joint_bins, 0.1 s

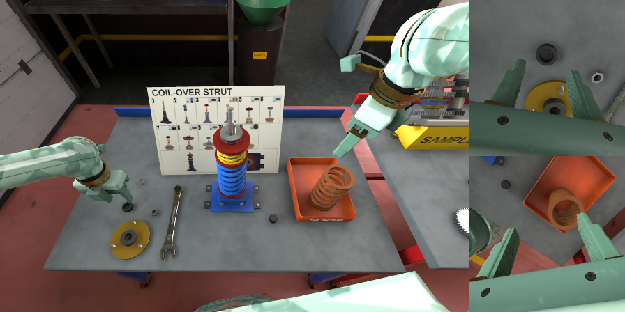R joints 131 72 -122 128 123 -92 41, 394 -303 308, 9 7 -99, 64 -77 0, 70. L joints 82 48 -107 93 97 -74 61, 476 279 72, 0 0 -100, -17 -98 0, 50. Torso joints 312. Base. Head -10 53. Camera 149 -13 639, 59 -11 -80, -17 -98 0

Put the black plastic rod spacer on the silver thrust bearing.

128 128 128 128 128 128 128 162 127 128 128 128 127 129 127 117 128 128 128 128 128 128
